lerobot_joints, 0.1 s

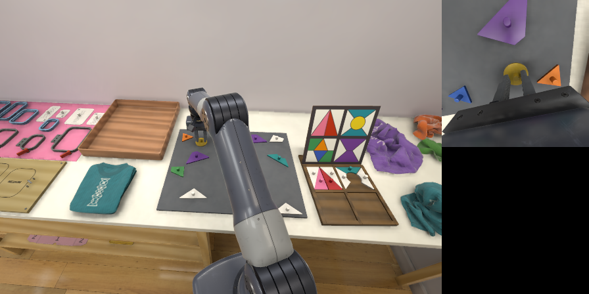R joints -3 66 43 0 71 19, 689 32 33, 0 0 -100, 28 96 0, 25. Torso joints 464. Base. Camera 19 131 690, 66 -19 -73, -28 -96 0
{"j1.pos": -2.8, "j2.pos": 65.8, "j3.pos": 43.2, "j4.pos": 0.2, "j5.pos": 70.9, "j6.pos": 19.0, "grip.pos": 23, "t1.pos": 463.8, "forward.pos": 0.0, "left.pos": 0.0, "turn_left.pos": 0.0}

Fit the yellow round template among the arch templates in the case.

{"j1.pos": -2.8, "j2.pos": 66.1, "j3.pos": 43.5, "j4.pos": 0.1, "j5.pos": 70.2, "j6.pos": 19.0, "grip.pos": 23, "t1.pos": 463.8, "forward.pos": 0.0, "left.pos": -0.1, "turn_left.pos": 0.0}
